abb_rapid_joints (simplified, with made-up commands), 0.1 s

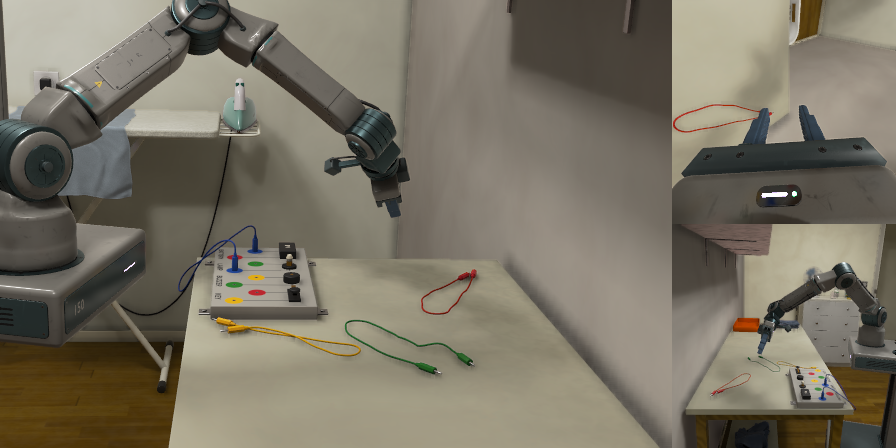R joints -57 53 -45 91 -82 -62 -45, 590 422 182, 14 71 -69, -25 70 67, 42. Torso joints 515. Camera 747 -1270 605, -15 95 -27, 99 17 4
MoveAbsJ [-56.9,52.7,-45.0,91.1,-81.9,-61.5,-44.8], v10, fine, tool0;
g_MoveTo 41.6;
Set_torso [514.9];

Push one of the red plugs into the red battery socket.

MoveAbsJ [-54.6,57.8,-44.1,83.3,-79.6,-59.3,-52.1], v400, fine, tool0;
